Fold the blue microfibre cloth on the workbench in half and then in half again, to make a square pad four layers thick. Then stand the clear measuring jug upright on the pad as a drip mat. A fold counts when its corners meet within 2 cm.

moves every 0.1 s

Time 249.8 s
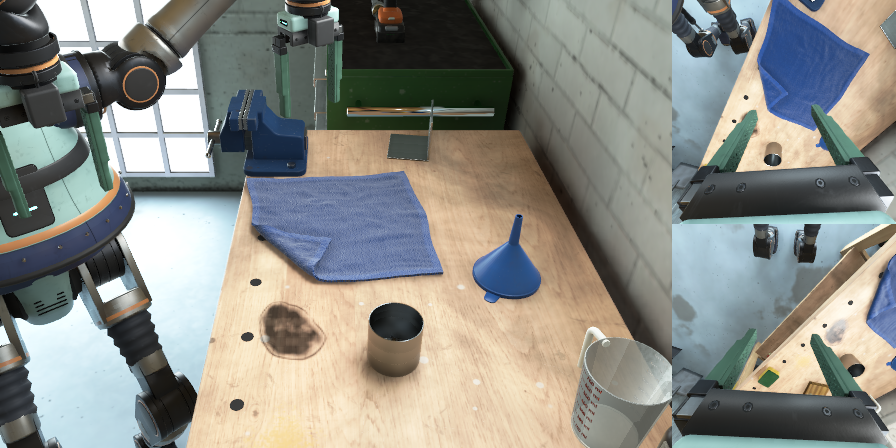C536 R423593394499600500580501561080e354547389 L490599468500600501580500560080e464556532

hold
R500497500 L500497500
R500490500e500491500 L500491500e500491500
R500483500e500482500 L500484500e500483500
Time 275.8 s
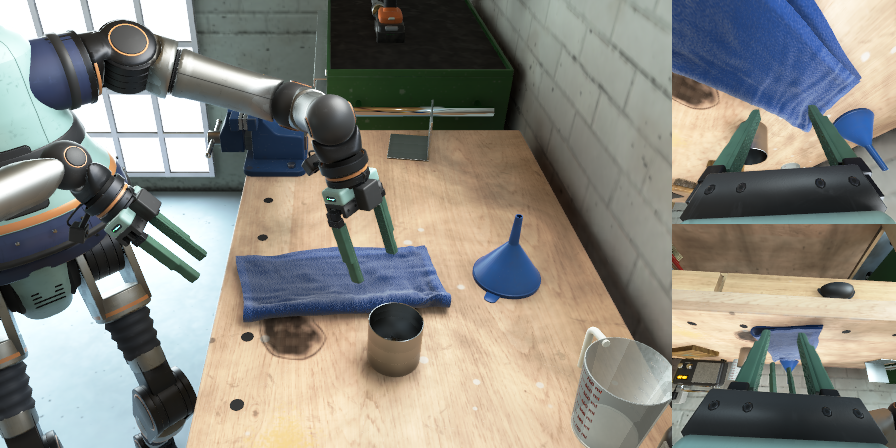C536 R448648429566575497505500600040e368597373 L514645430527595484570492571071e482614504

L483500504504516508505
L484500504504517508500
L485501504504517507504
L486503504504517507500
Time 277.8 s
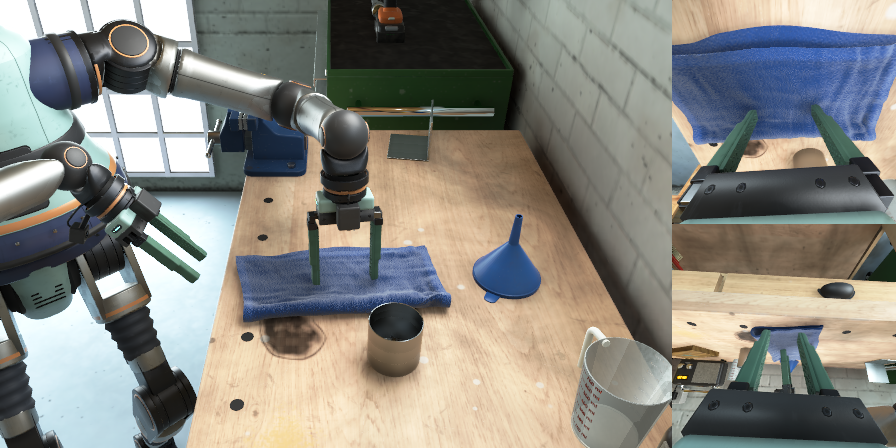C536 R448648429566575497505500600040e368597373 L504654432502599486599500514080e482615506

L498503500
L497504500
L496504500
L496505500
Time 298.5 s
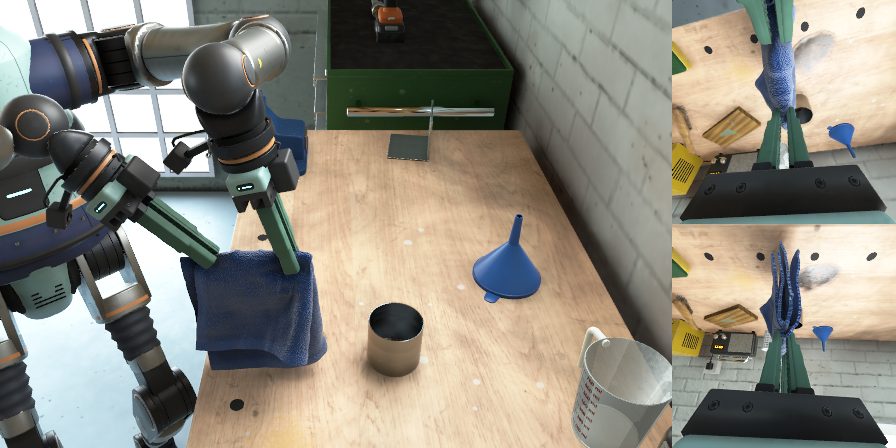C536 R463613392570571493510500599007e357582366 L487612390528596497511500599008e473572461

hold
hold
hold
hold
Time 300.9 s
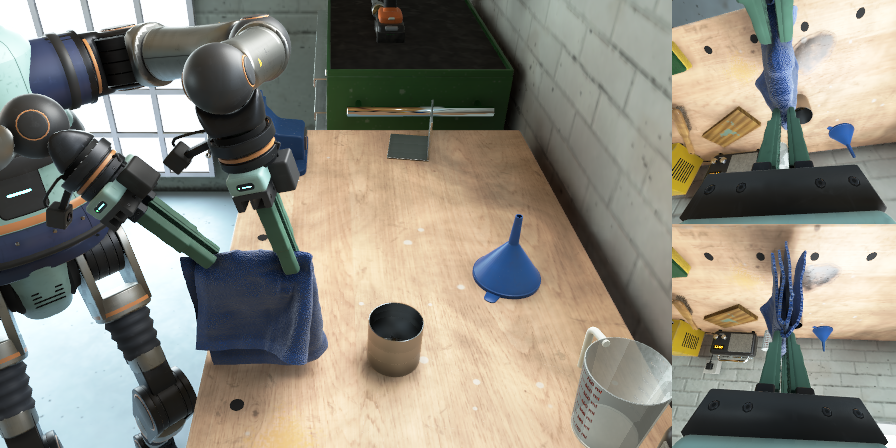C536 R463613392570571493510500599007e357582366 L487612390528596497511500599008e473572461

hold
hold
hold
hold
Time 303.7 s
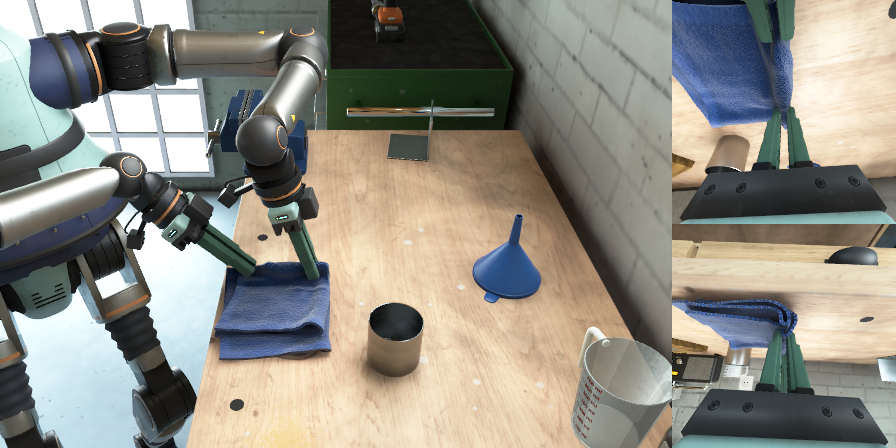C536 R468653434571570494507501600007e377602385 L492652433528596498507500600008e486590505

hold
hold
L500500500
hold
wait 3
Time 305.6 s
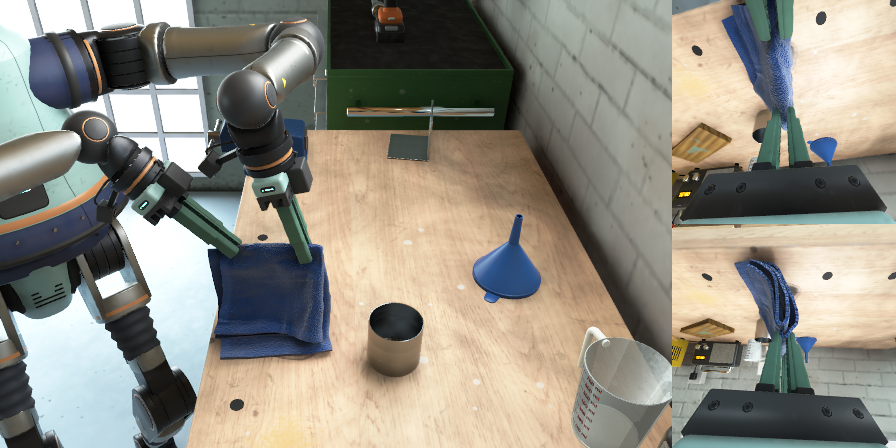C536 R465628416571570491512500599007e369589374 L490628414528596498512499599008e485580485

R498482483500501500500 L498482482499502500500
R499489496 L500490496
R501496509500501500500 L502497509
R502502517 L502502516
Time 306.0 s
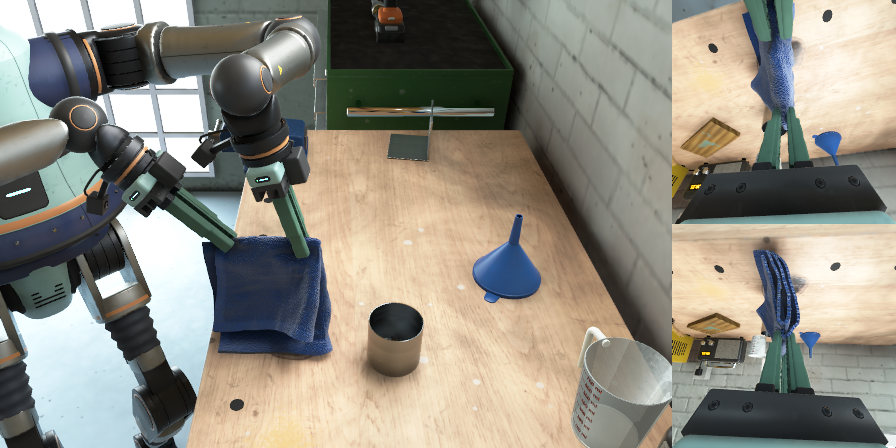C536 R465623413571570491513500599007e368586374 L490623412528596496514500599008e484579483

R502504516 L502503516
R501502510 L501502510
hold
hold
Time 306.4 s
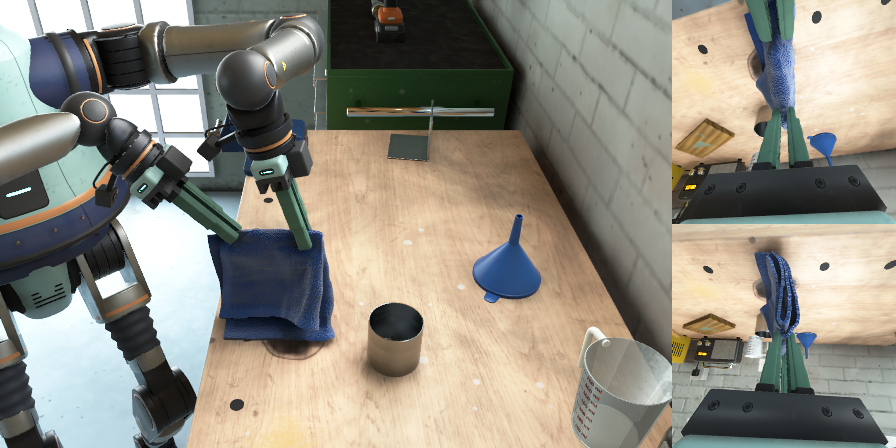C536 R466624418571570490514500599007e371586376 L490624416528596496514500599008e485579487

L500500500
hold
hold
hold
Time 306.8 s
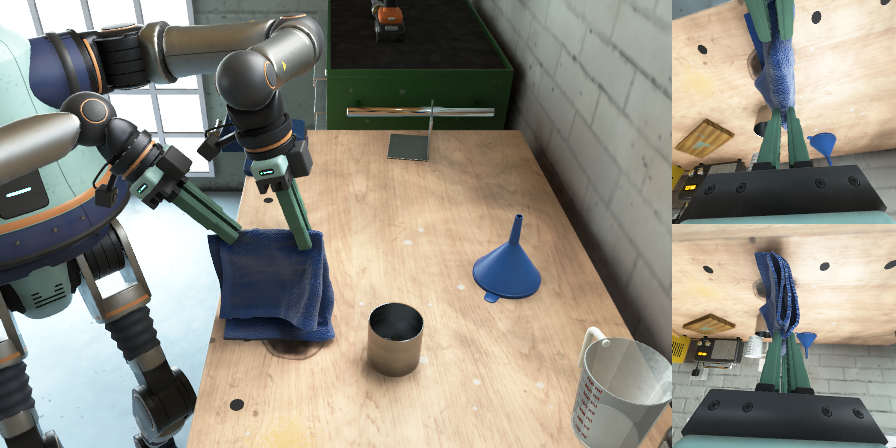C536 R466624418571570490514500599007e371586376 L490624416528596496514500599008e485579488

hold
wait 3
R502506498 L502506498
R504512497500499501500 L504512498501500500500e500502500
R505517499 L505517500501499500500e500502500
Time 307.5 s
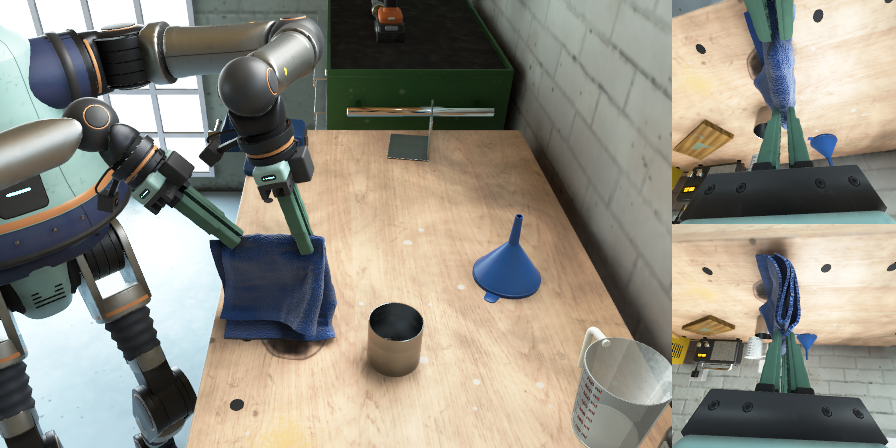C536 R467627417570570491513500599007e371588376 L491626416528596497513499599008e485580487

R505519502500498500500 L505518504
R504520509 L505520511500498500500
R503521514500498500500 L504521516500498500500
R503521518500497500500 L504522519500498500500
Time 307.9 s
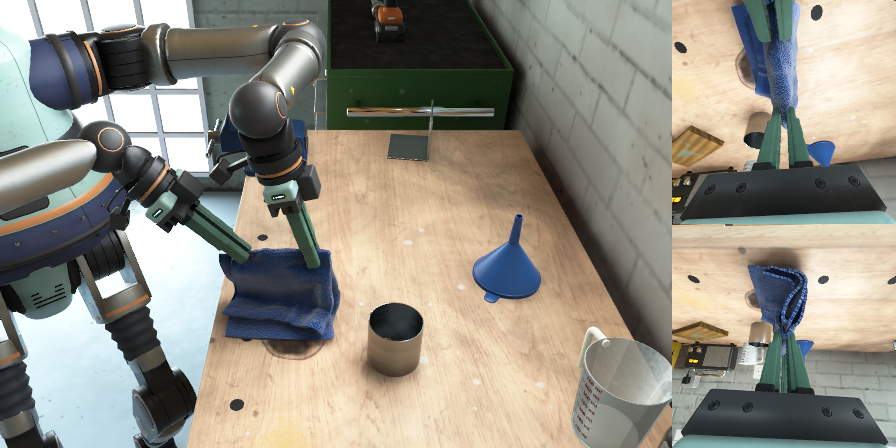C536 R468635421571570493510500599007e373592378 L493635420528596498511499599008e486583491

R503521517 L503521519500498500500
R502521518500498500500 L503522519500498500500
R502521519 L503521520500498500500
R502521520500499500500 L502521521
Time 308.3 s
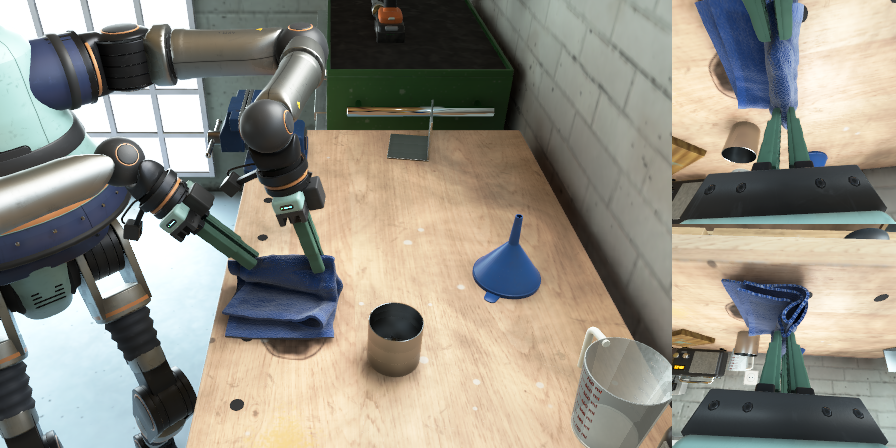C536 R470645428571570495507500600006e376597382 L494644428528596498508499600008e486587500

R501520519500499500500 L502520520500499500500
R501518517 L502518518
R501515514 L502514515500499500500
R501509509 L501508509
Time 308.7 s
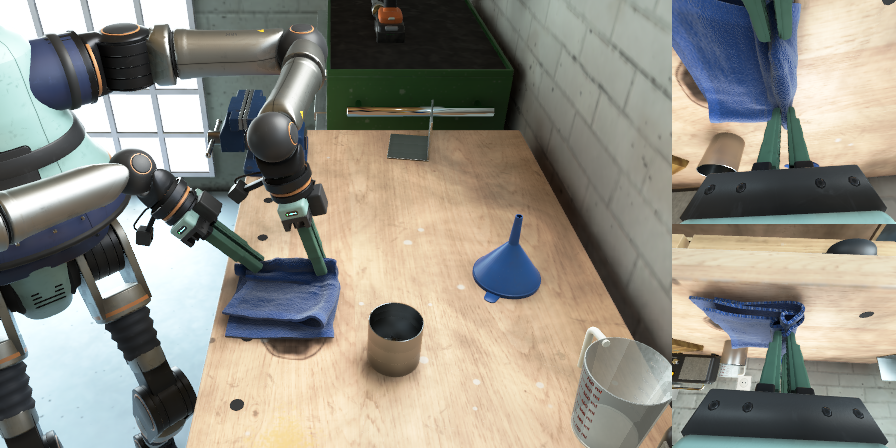C536 R470652436571570495507500600006e379602387 L495652436528596498507500600008e486590507

L500503503
hold
hold
hold
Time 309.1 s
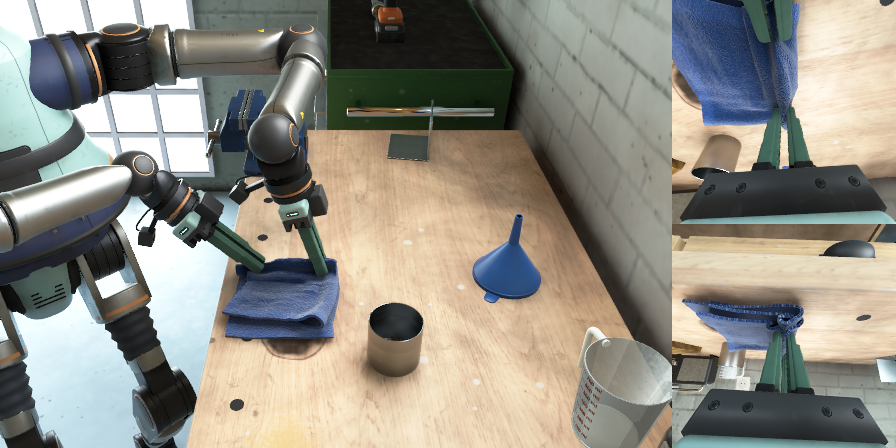C536 R471653437571570495507500600006e380602388 L495653437528596499507499600008e486590508

R499485500500499500500e499495497 L500486500500499500500
R498470499e498486494 L499470499
R497460498500499500500e498479493 L498460499500498500500
R497457499500498500500e499478495 L498457499
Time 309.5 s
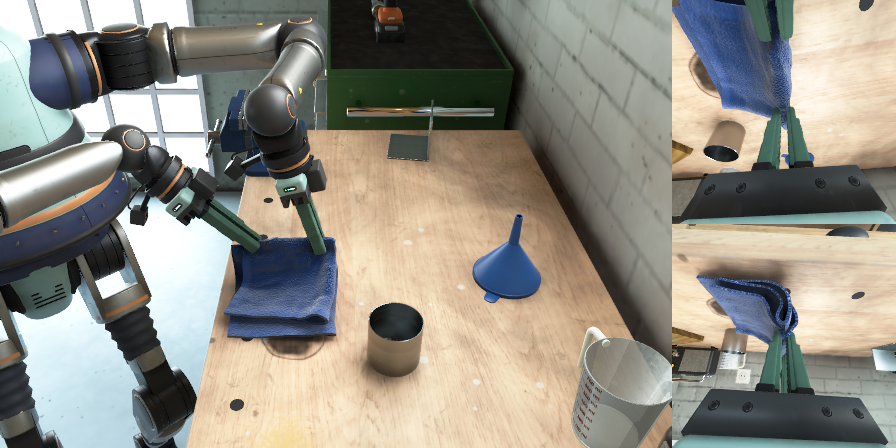C536 R470640436571570496505500600006e379597386 L494640436528596499505500600008e486587508

R499457500 L499457500
R499458500 L499458501
R499460501500499500500 L500460501500499500500
R500461500 L500461500500498500500e499485494
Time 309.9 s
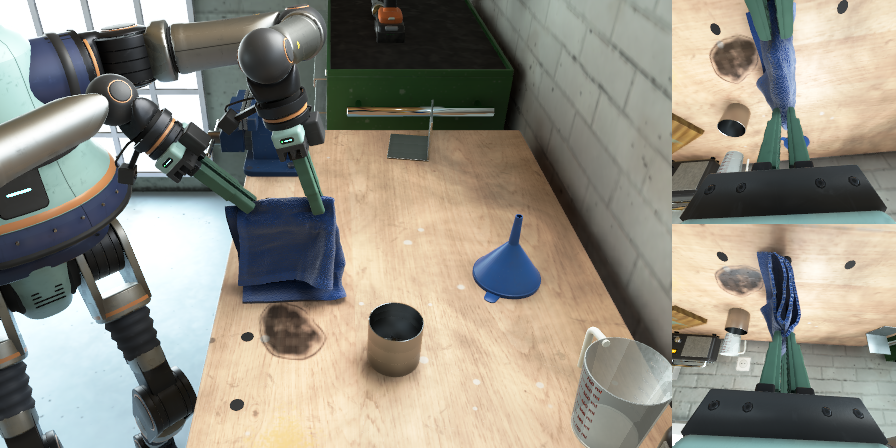C536 R469622436571570497504500600006e379587385 L494622437528596499504500600008e486582506

R500464499500499500500 L500464500e498483494
R500472498500498500500 L500472499
R500490494 L500490496500498500500
R501507490500499500500 L501507491
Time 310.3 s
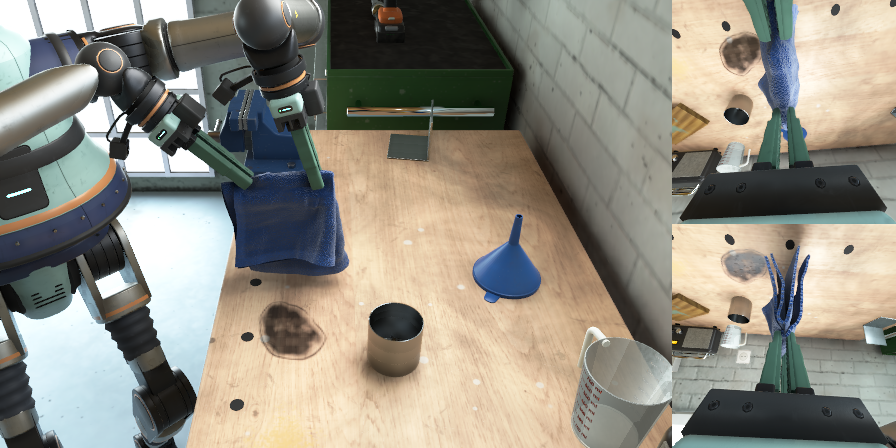C536 R469614435571570499502500600006e378582385 L494613435528596499503500600008e485577504

R500516485 L501516486501498499500
R500517481500499500500 L500517482
R499515477 L499516477
R500513474 L500514473
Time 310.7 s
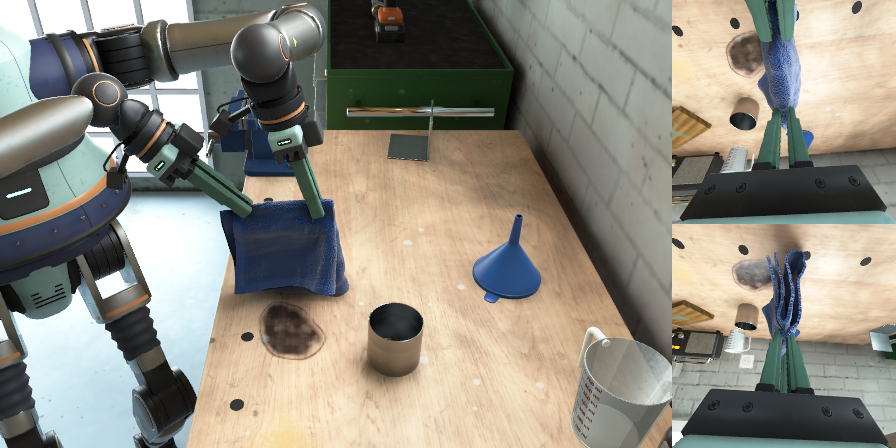C536 R469620426571570499501500600006e375586380 L494620427528596501502499600008e485578497

R500513471 L500513471
R500514469 L499514470
R500517472 L499518473
R500522475 L500522475
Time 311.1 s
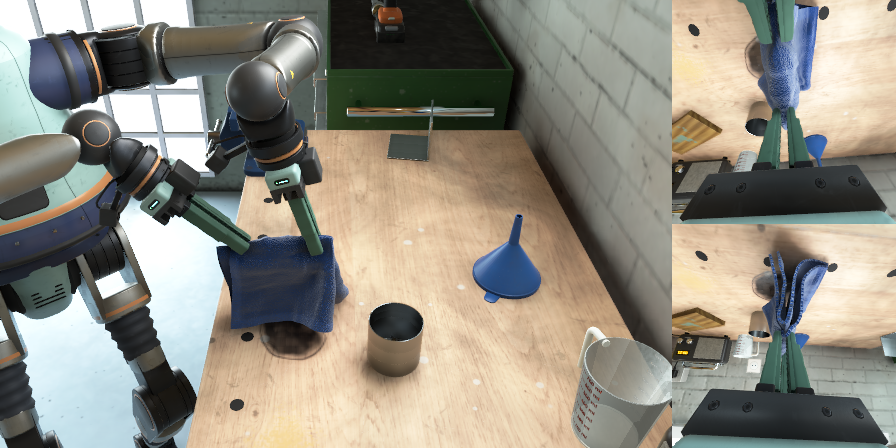C536 R469627414571571500501500600006e369590374 L494627415528596501502499600008e484580485

R500525476 L500525477
R500525476 L500526476
R499526475 L500526475
R499526476e489518494 L500526476e493507478
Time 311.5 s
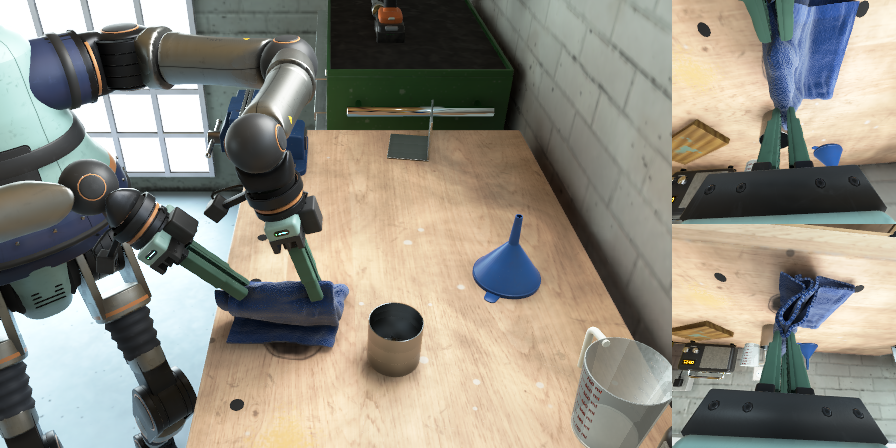C536 R469639403571571500501500600006e364596370 L494638404528596501502499600008e482584476

R500526476 L499526476
R500525475 L499525476
R500523477 L500523478
R500520480 L500520481
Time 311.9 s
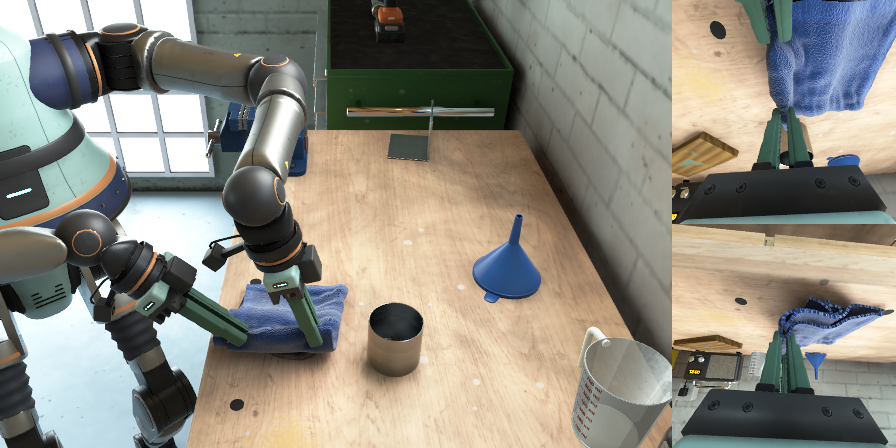C536 R469649393571571500501500600006e360603369 L493649394528596501502499600008e478588466

R500511489499500499500 L499512489
hold
hold
hold
hold
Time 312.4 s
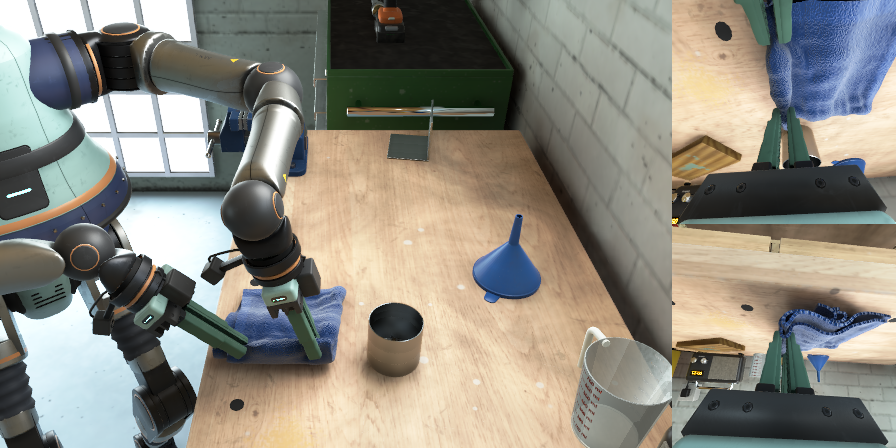C536 R469651391571570499501501600006e359604368 L493651392528596500502499600008e477590463

hold
hold
R501499501
hold
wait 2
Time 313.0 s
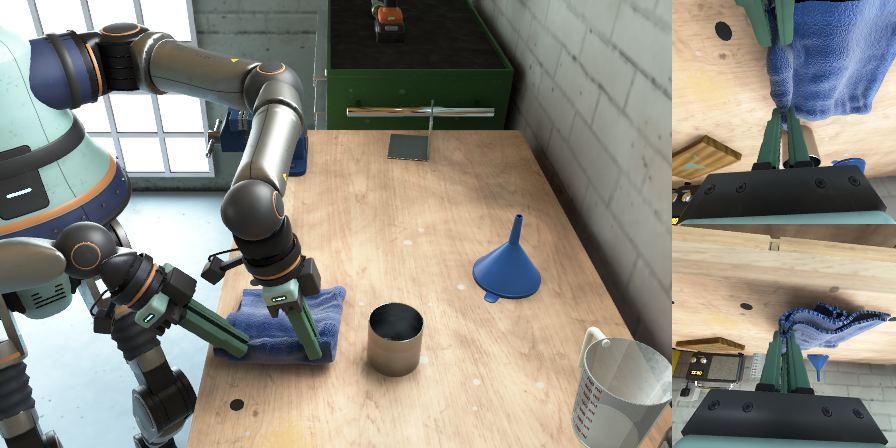C536 R469651391571570499501501600006e359604368 L493651392528596500502499600008e477590463

R500499499500500500529 L500499500500500500527
R500498500 L501498500
R499497500 L500497500
R499497500 L500496500
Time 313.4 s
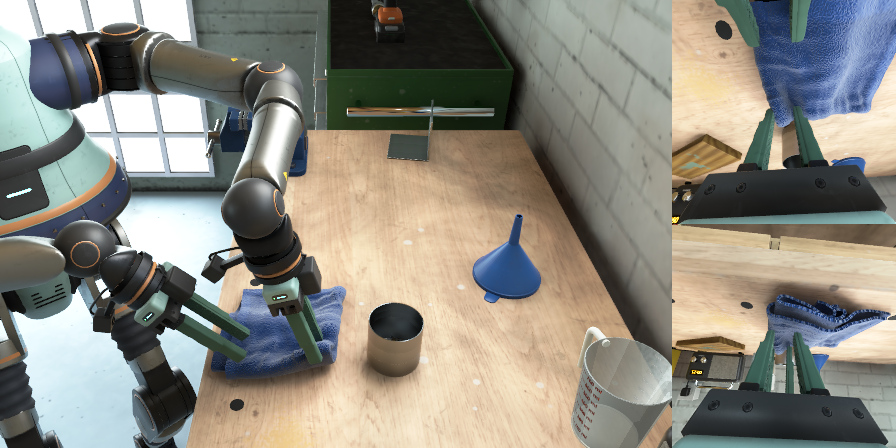C536 R469650391571570499501501600032e359604368 L493650392528596500502499600031e477590463

R500495500 L500494500
R500492501 L500492500
R500486503 L500487502
R499482507500500501500 L500482507499500501500
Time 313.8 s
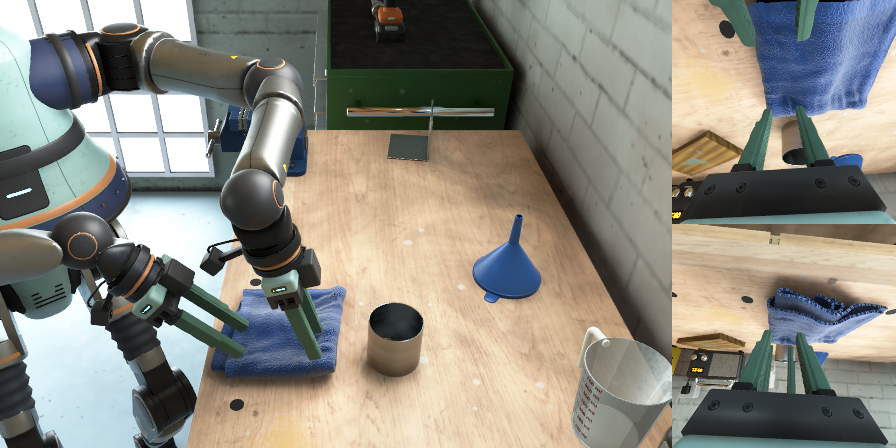C536 R469647392571570499501501600035e359602368 L493646392528596500502499600035e477588464

R499484518501501502500 L500484517
R498491529501502502504 L500491528500501502505
R497498537500502502500 L500498536500502502500e514496535
R496505541500502502500 L501504541500501502500
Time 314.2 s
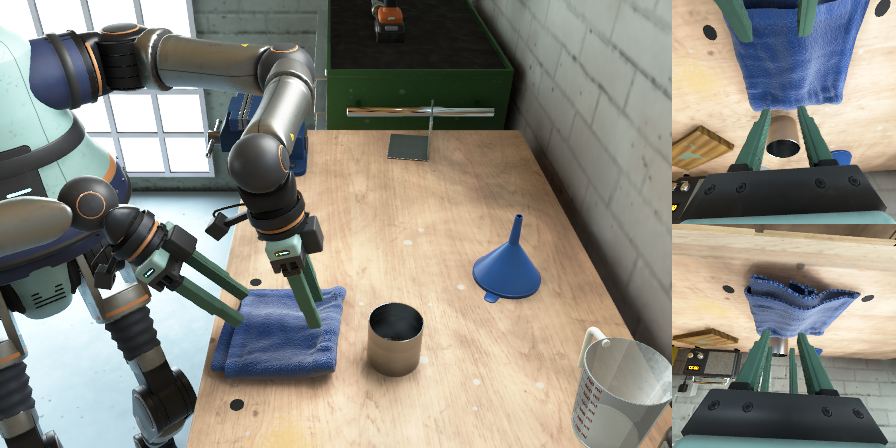C536 R468642403569572498503500600039e364599370 L493642403526596499503500600040e482586475

R498511539500501502500 L501511539500501502500
R500516533 L501516533500501502500
R501517525 L502517524
R501514518501500500500 L501515517
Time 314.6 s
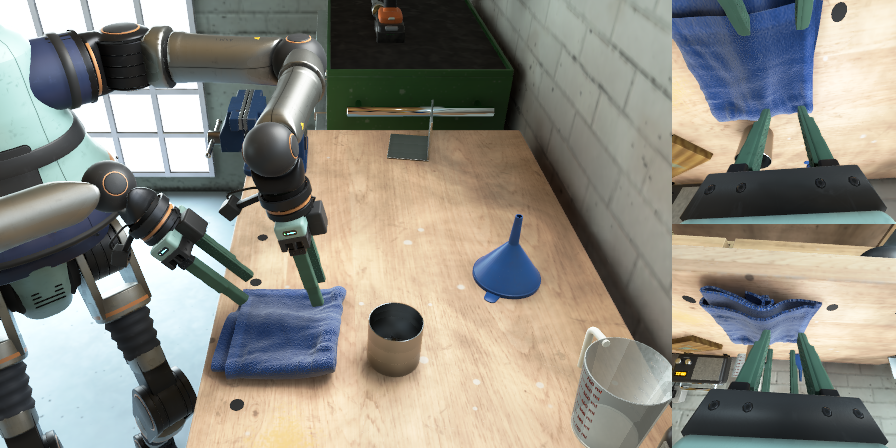C536 R468648417568573497504500600039e370602376 L494648418524597498505501600040e486589490

R500508509 L501509509
R500503502
L500500500
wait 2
R500500500 L500500500
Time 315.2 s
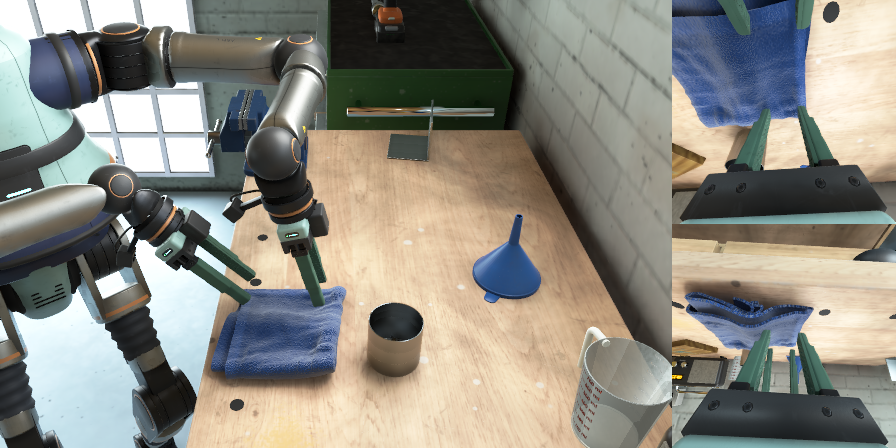C536 R468650420568573498504499600039e371603378 L494650420524597498504501600040e486590492

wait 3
R500502500 L500501500
R501504501 L501503501
R503505501 L502505502
R503505502 L502505502
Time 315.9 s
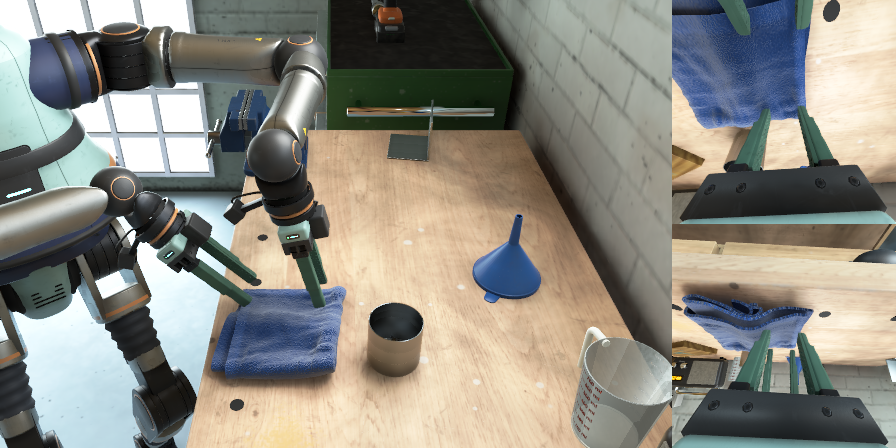C536 R468651420568573498504499600039e371604378 L494651421524597498504500600040e486590493

R502505502 L501505501
R501505500 L501505500
R501505499 L501505500
R500506500 L500506500
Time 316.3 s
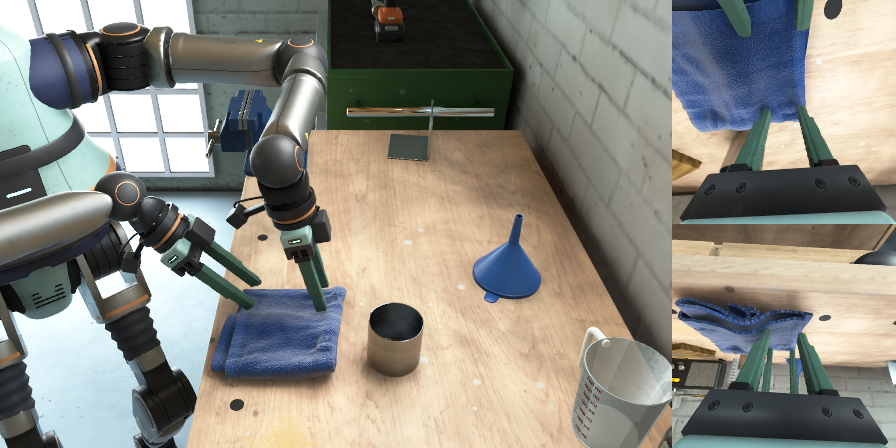C536 R469654420568573498504499600039e372605379 L495653421524597498504501600040e486591493

R500506500 L500506500
R500505500 L500506500
R500505500 L500506500
R500506500 L500506500
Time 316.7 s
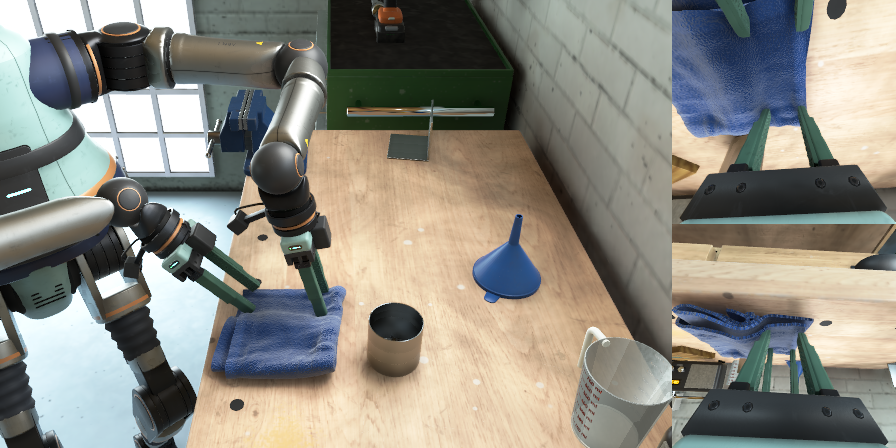C536 R469656420568573498504499600039e371606379 L495656421524597498504500600040e486592493

R500506500 L500505500
R500506500 L500505500
R500506500 L500506500
R500507500 L500507501
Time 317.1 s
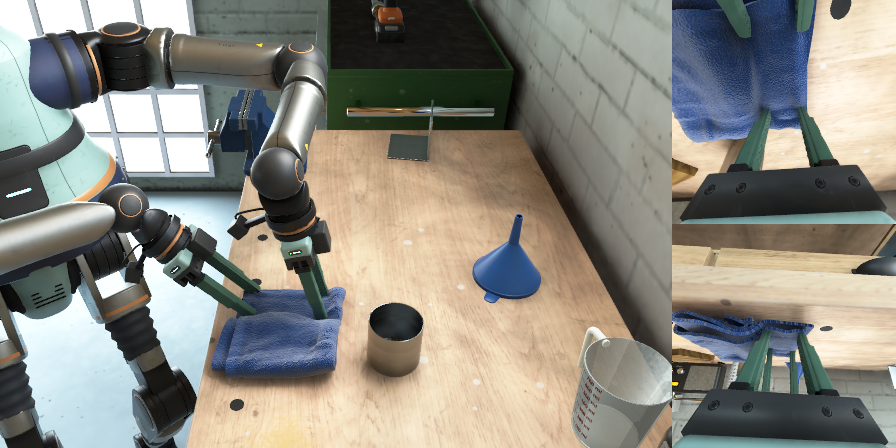C536 R469658420568573498504500600039e371607379 L495658421524597498504501600040e486593493

R500508500 L500507501
R500500500 L500500500
hold
hold
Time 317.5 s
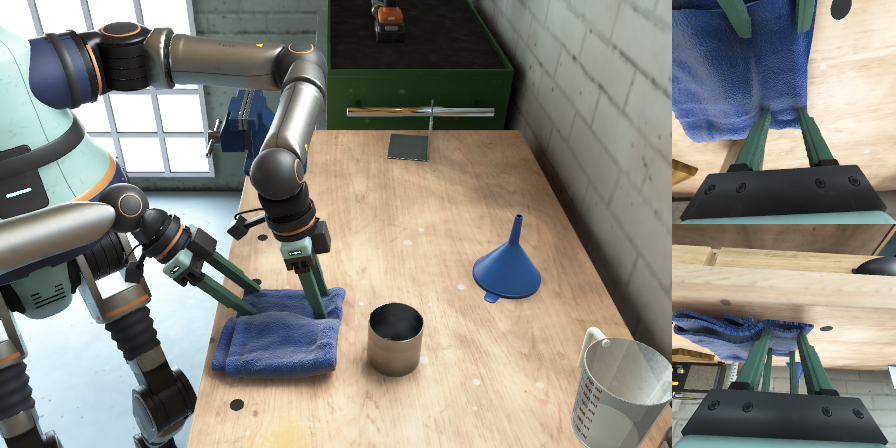C536 R469658420569573497504500600039e371607379 L495658421524597498504501600040e486593493

hold
hold
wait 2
R500502500 L501502501
R500503500 L501503501500500499500
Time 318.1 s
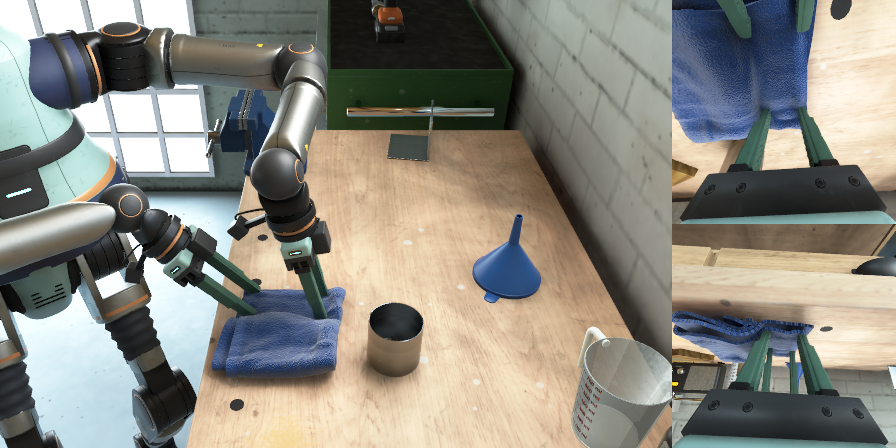C536 R469658420568573498504500600039e371607379 L495658421524597498504501600040e486593493

R500503500500500499500
L501503501501500499500
hold
R500503500500500500490 L501504501500500499490
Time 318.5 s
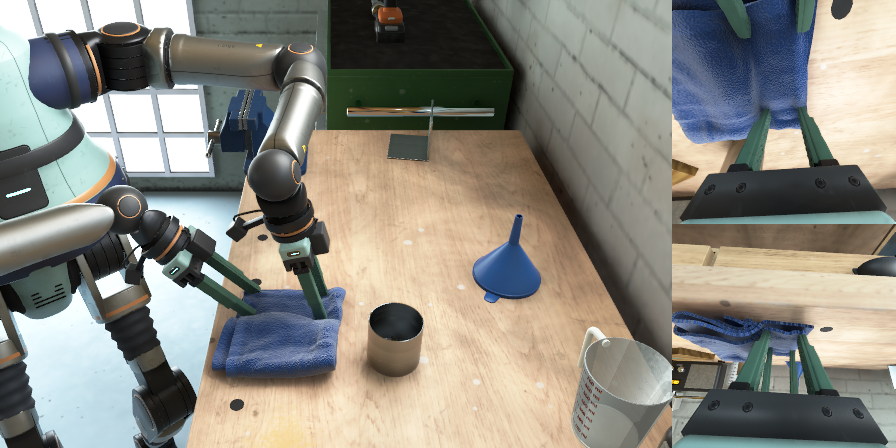C536 R469658420570572497504500600039e371608379 L495658421526597498504501600040e486593492

R500503500500500500490 L501504501500500499490
R500504500500500500490 L501503501501500499490
R500504500501500499500 L501503500501500499490
R500503500501500499490 L501504500500500499490
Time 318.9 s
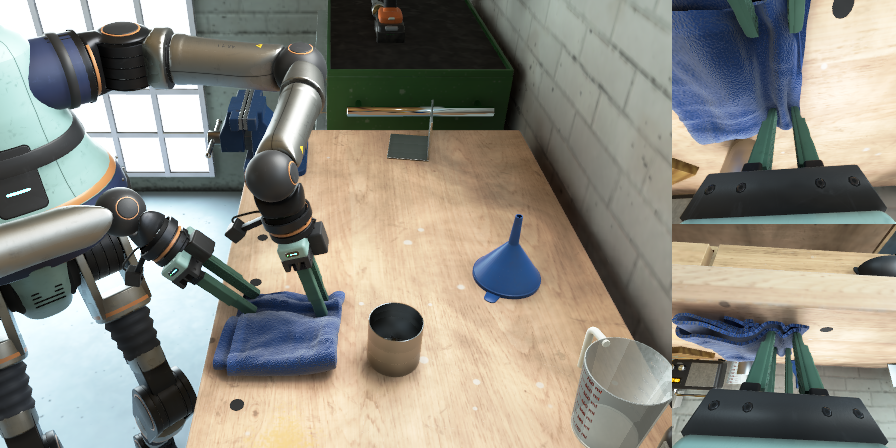C536 R469658420571570497504500600021e371608379 L495658421527596498505501600019e486593492

L501504501500500499493
R500504500500500500492 L501504501500500499491
R500504500500500500492 L501504501501500500493
R500504500500501500495 L501504501501500500495
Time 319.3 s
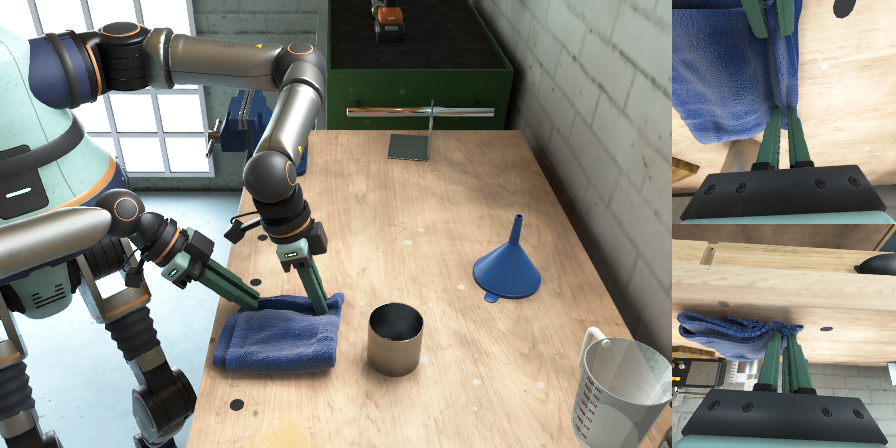C536 R470658420572569497504500600009e370609379 L495658421528596498505501600009e486593492

R500504500500501500495
L501503501500500499500
hold
hold
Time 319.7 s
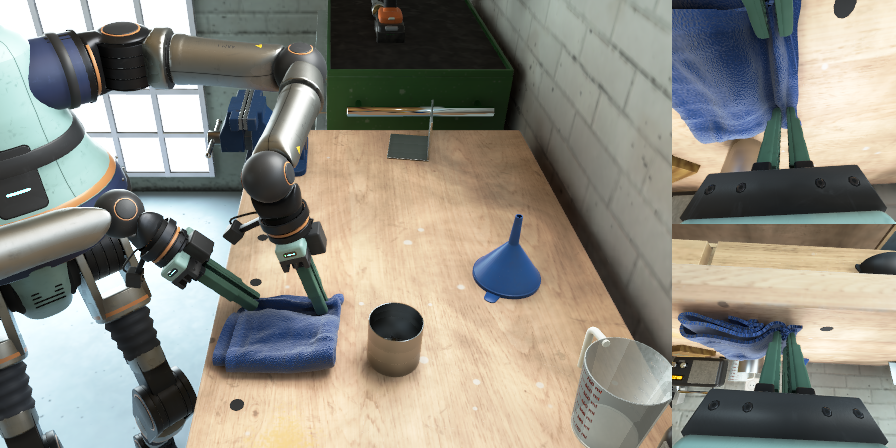C536 R470658420573569497505500600007e370609379 L495658421529596498505501600008e486593492

R499494498 L501493499
R499483495 L501482497
R500470493 L501470494
R499462493 L500462492
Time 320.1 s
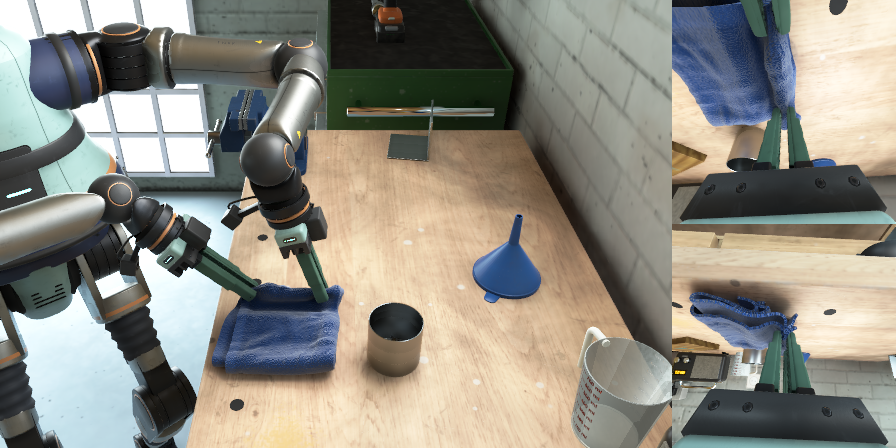C536 R469649418572569497505500600007e370605377 L495649419529596498505501600008e486591491

R499459493 L500459492
R500457493 L500457493
R500455495500499500500 L501455496500499500500e498480494
R500454497 L501454497e497477494
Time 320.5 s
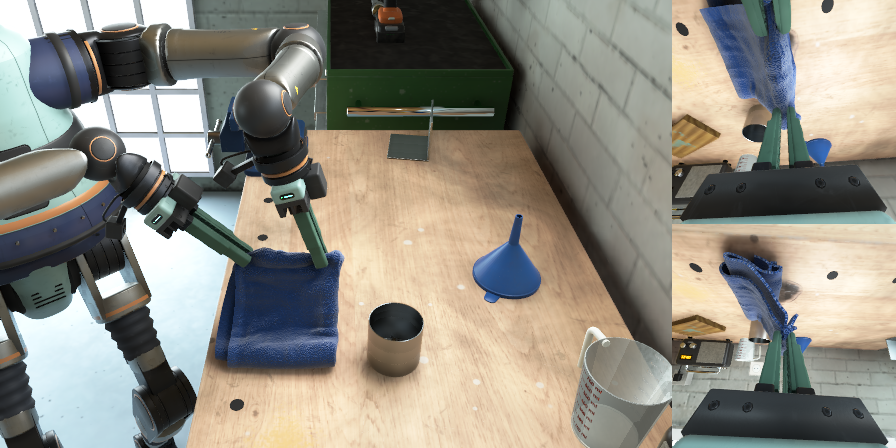C536 R469632416572569497504500600007e369594375 L495632417529596498504501600008e485584488

R500453499 L501453499
R501452501 L501452501
R501451502500499500500e503476505 L501451502500499500500e494474495
R501451502e503477506 L501451502e491466497
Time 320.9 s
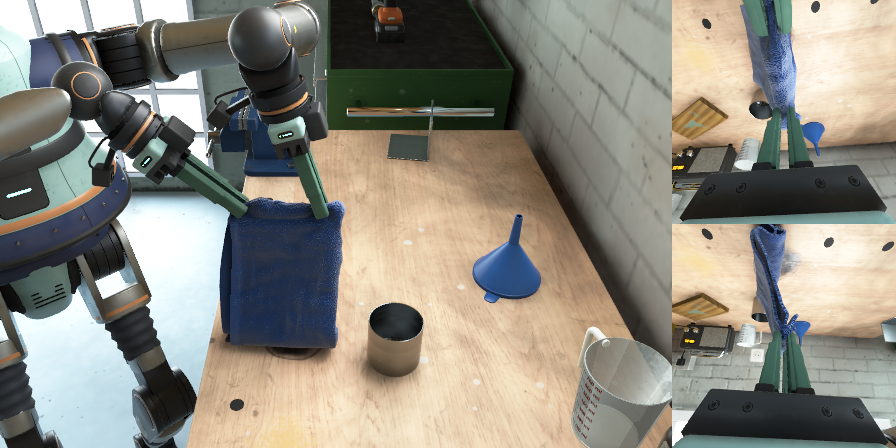C536 R470609416572569498503499600007e370582376 L496608417529596499503501600008e483574486

R501453501e503477507 L501453502e488461499
R501456501 L501456502e487463500
R501459502500499500500 L501459502e486466499
R500463503 L501463503500499500500e485470499
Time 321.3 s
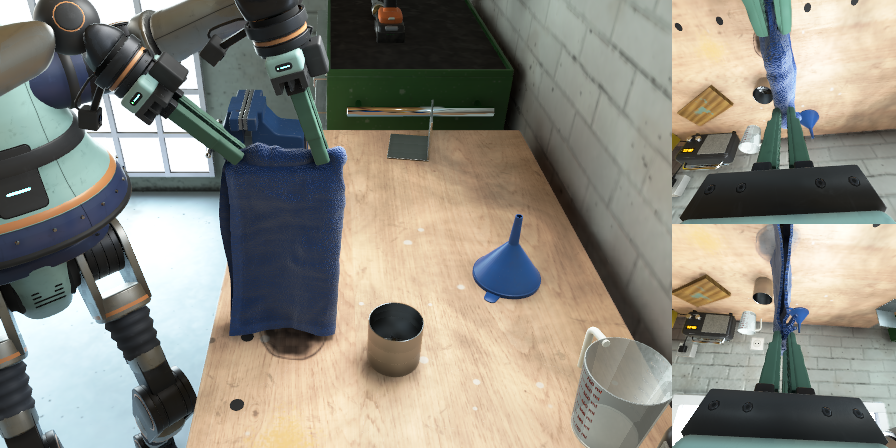C536 R470590417572569499502499600007e371572379 L496590418529596499503500600008e478558486

R500470502 L501470503e486476499
R501477501 L501477502e489482499
R501488501 L501488501500500499500e494490500
R500496500
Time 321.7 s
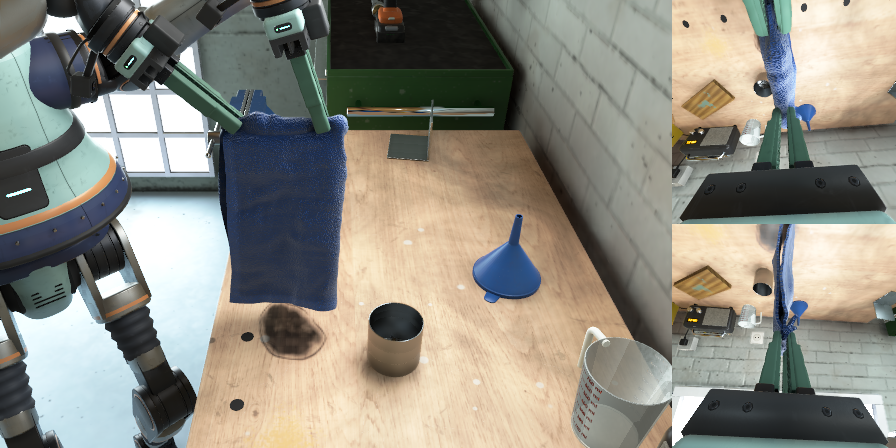C536 R470582418572569499502499600007e372567382 L496581419529596499502500600008e473550486

L500500500
hold
hold
hold
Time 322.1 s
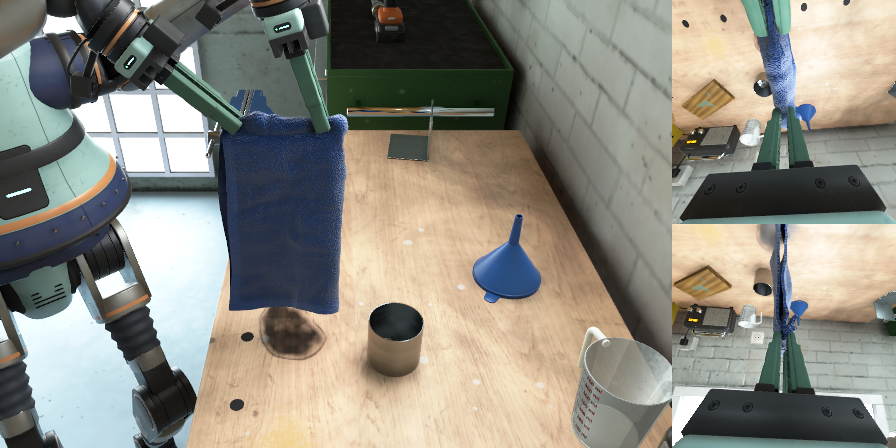C536 R470582417572569499502499600007e372567382 L496581419529596499502500600008e473550486

hold
hold
hold
hold
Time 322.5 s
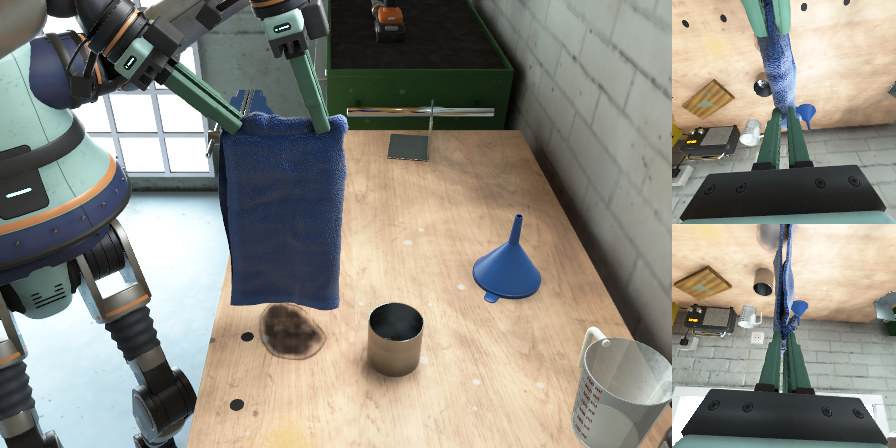C536 R470582417572569499502499600007e372567382 L496581419530596499502500600008e473550486

hold
hold
hold
hold
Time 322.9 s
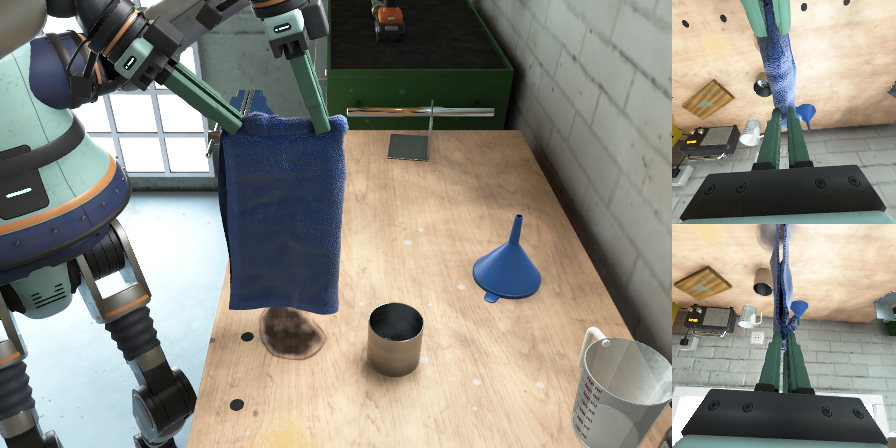C536 R470582417572569499502499600007e372567382 L496582419529596499502500600008e473550486

hold
hold
hold
hold
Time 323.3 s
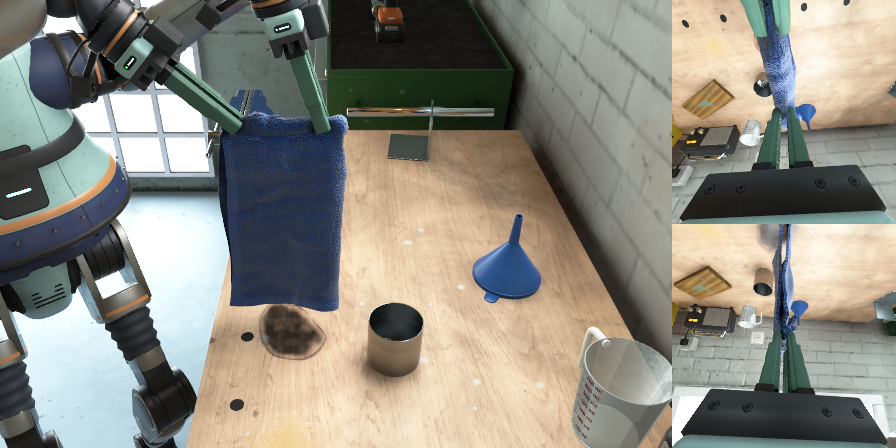C536 R470582417572569499502499600007e372567382 L496582419529596499502500600008e473550486

hold
R501507498500499500500 L501507498
R503515496 L503515495500499500500
R503519492 L503520491
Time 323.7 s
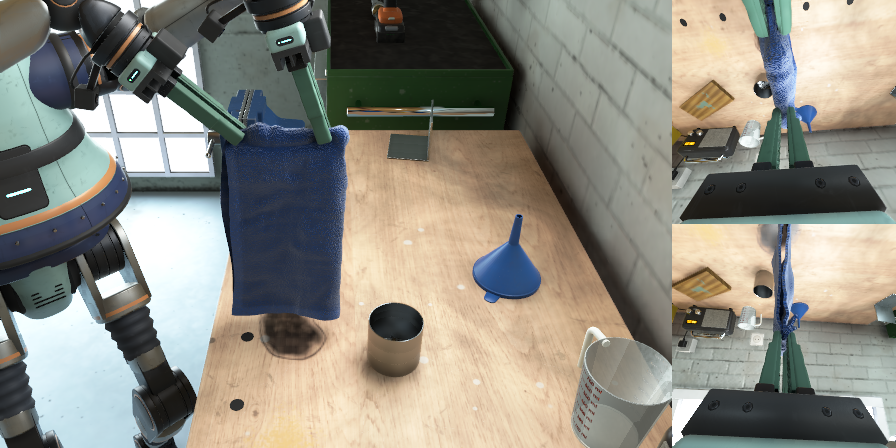C536 R471586416572569499501499600007e372569381 L497586417529596499501500600008e474551485

R502519489499499499500 L502520488
R501518485 L501518484
R500516481500500500500 L500516481
R500516477 L500515477499500500500
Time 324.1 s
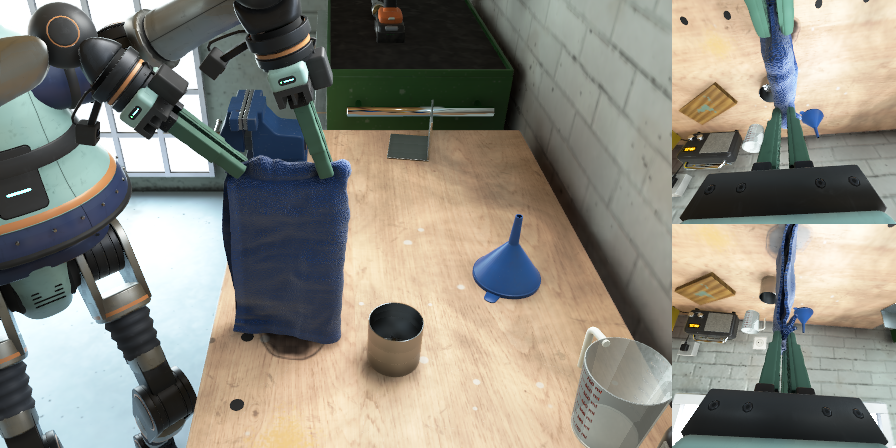C536 R472594409572569499501500600007e370574377 L497594410529596499501500600008e474554480

R501516474 L500515474
R501518472 L500518473
R500521471 L500522472
R500524471 L501525471e492509473
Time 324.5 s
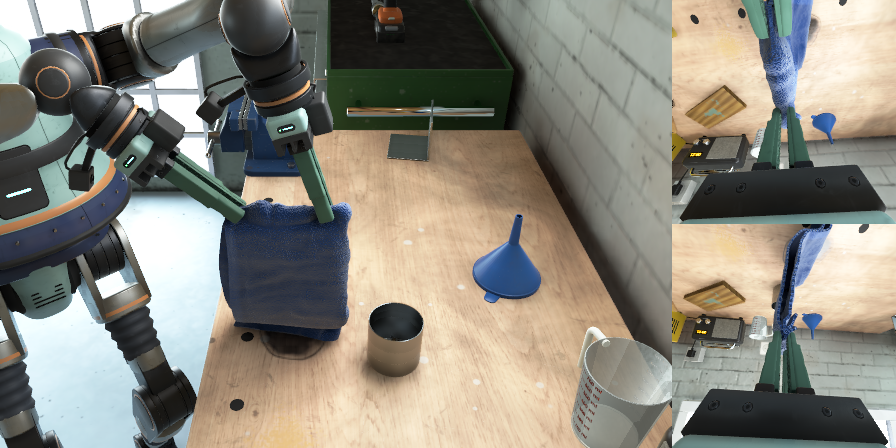C536 R472602397572569499501500600007e365580372 L497602398529596499501501600008e472558470

R500525471 L500525471
R500525471 L500525471
R500525471 L500526471500500499500
R501526471 L500526471
